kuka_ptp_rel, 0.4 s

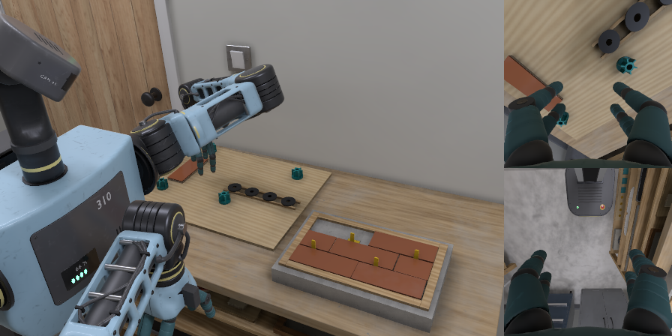R joints 91 24 -79 128 98 -98 15, 284 -20 212, 0 0 -100, 0 100 0, 112, tips 19 -66 131, 19 66 131, -19 66 131, -19 -66 131. L joints 111 60 88 104 -98 -72 -24, -91 598 106, 0 -2 -100, 74 -67 1, 69, tips 19 42 131, 19 -43 131, -19 -43 131, -19 43 131. Torso joints 747. Base. Camera 676 -406 832, -44 73 -52, 88 47 -7

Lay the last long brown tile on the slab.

R: PTP_REL {A1 -0.03, A2 0.08, A3 -0.01, A4 -0.05, A5 -0.02, A6 0.01, A7 -0.13}
L: PTP_REL {A1 -0.76, A2 18.00, A3 -3.42, A4 -19.10, A5 2.44, A6 -4.76, A7 29.09}
L: GRIP(69.2)
